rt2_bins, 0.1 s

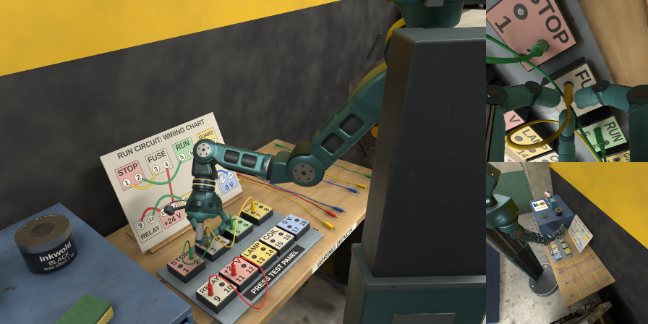R 153 447 71, 0 1 -100, 98 -18 0, 18, tips 0 -17 136, 15 9 136, -15 9 136. Base. Camera -655 310 757, 87 3 -48, 1 -100 -4

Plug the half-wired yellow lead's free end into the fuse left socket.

0 128 128 128 128 128 128 224 128 128 128 128 128 128 128 128 128 128 128 128
